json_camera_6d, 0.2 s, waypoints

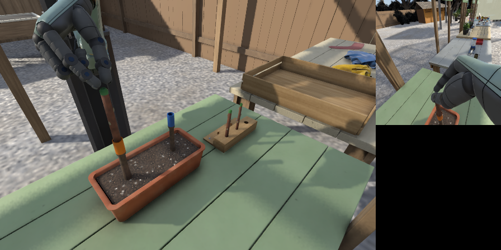R -162 -86 359, 52 84 17, -58 49 -65, 0, tips 20 44 149, 22 67 151, 8 52 89, -13 49 79. Camera 495, 0 -80 -60
{"arm": {"position": [-0.162, -0.086, 0.359], "rotation": [0.631, -0.241, -0.738, -0.578, 0.489, -0.654], "gripper": 0.000, "thumb": [0.020, 0.044, 0.149], "index": [0.022, 0.067, 0.151], "middle": [0.008, 0.052, 0.089], "ring": [-0.013, 0.049, 0.079]}}

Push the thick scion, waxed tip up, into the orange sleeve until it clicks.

{"arm": {"position": [-0.162, -0.081, 0.362], "rotation": [0.631, -0.241, -0.738, -0.578, 0.489, -0.654], "gripper": 0.000, "thumb": [0.020, 0.048, 0.149], "index": [0.023, 0.062, 0.150], "middle": [0.008, 0.052, 0.089], "ring": [-0.013, 0.049, 0.080]}}
